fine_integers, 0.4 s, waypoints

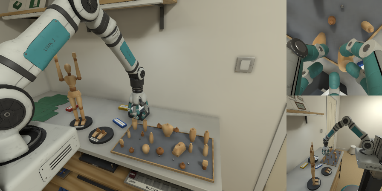R 596 -160 129, 0 0 -100, 43 90 0, 38, tips 0 -27 147, 26 -8 147, 16 21 147, -16 22 147, -25 -8 147. Camera -141 -408 600, 88 26 -41, 26 -96 -4
59590,-15980,12885,-6842,-30617,42,3768,0,-2692,14677,2559,-829,14694,1588,2145,14671,-1583,2176,14653,-2537,-824,14702

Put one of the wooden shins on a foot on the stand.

60986,-19083,11672,-7374,-30481,40,3791,0,-2631,14707,2574,-824,14690,1562,2136,14669,-1597,2182,14649,-2517,-842,14701
